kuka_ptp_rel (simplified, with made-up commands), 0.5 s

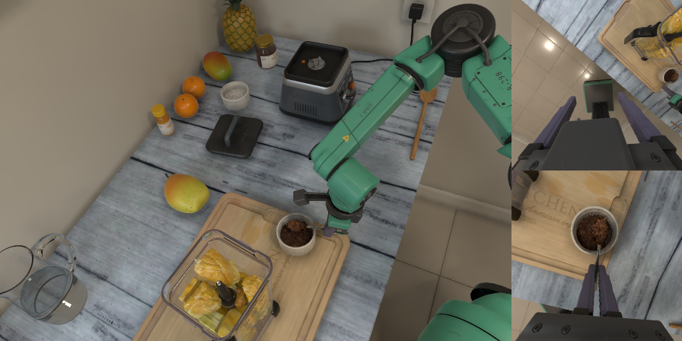R joints 28 107 -50 119 -101 62 54, 323 -384 78, 11 -18 -98, -50 -86 10, 7. L joints 136 8 -103 74 135 -98 63, 444 -9 388, 0 0 -100, 0 -100 0, 80. Torso joints 719. Camera 491 -22 859, -7 -60 -80, -94 31 -15

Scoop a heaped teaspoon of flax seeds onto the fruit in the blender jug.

R: PTP_REL {A1 -0.29, A2 -1.18, A3 1.43, A4 3.86, A5 -6.78, A6 1.30, A7 7.01}
R: GRIP(0.0)
L: PTP_REL {A1 0.04, A2 0.06, A3 0.00, A4 0.11, A5 0.01, A6 0.03, A7 0.04}
